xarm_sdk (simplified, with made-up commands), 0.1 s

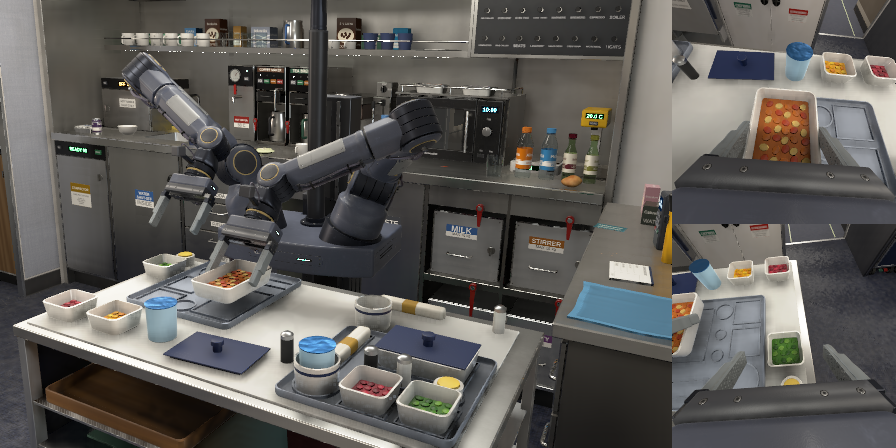R 426 -150 115, 66 -6 -74, -9 -100 0, 110. L 554 79 73, 70 -8 -71, -10 -99 1, 95. Base. Camera 1530 688 491, -90 -36 -26, -38 93 2
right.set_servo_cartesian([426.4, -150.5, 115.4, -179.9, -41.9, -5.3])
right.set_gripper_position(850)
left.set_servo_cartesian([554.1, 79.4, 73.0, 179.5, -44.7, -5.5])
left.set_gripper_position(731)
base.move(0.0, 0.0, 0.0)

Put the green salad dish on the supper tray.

right.set_servo_cartesian([435.2, -151.3, 96.1, -180.0, -41.9, -5.3])
right.set_gripper_position(780)
left.set_servo_cartesian([553.4, 79.2, 63.6, 179.4, -44.8, -5.4])
left.set_gripper_position(670)
